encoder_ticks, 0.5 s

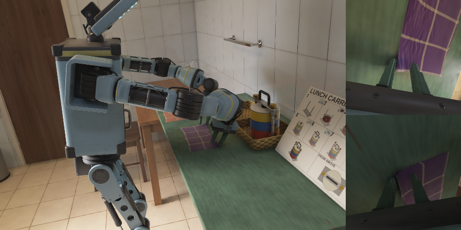R joints 81 24 -96 66 106 -78 -49, 468 -133 882, -33 24 -91, -94 2 34, 30. L joints 82 21 -97 62 105 -78 -52, 477 116 881, -32 -22 -92, -95 3 32, 30. Torso joints 519. Base. Camera 129 -1244 1482, 13 92 -36, 98 -18 -11
2969,2325,953,2796,3251,1159,1490,30,2976,2282,941,2755,3248,1159,1456,30,519,0,0,2048

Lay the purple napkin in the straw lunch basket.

3013,2306,963,2777,3256,1099,1447,45,3027,2308,937,2808,3267,1162,1538,42,519,0,0,2048
